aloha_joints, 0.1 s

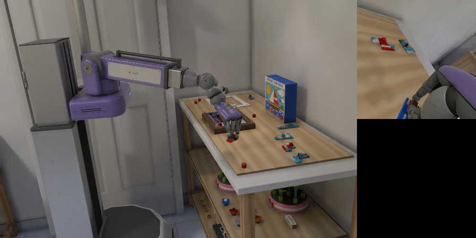R joints 25 82 37 -20 -50 34, 596 -294 81, 0 0 -100, 64 -77 0, 0, tips 16 41 121, 16 65 123, 6 35 80, -8 30 72, -17 31 64. Torso joints 653. Base. Camera 384 -1516 582, 0 95 -33, 100 -3 -8
[0.438, 1.432, 0.037, -0.349, -0.867, 0.592, 0.00, 0.016, 0.041, 0.121, 0.016, 0.065, 0.123, 0.006, 0.035, 0.080, -0.008, 0.030, 0.072, -0.017, 0.031, 0.064, 0.653, 0.000, 0.000, 0.000]

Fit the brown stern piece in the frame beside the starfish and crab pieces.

[0.451, 1.437, 0.016, -0.096, -0.791, 0.161, 0.01, 0.016, 0.045, 0.120, 0.016, 0.062, 0.122, 0.006, 0.034, 0.079, -0.009, 0.029, 0.071, -0.017, 0.031, 0.065, 0.653, 0.000, 0.000, 0.000]
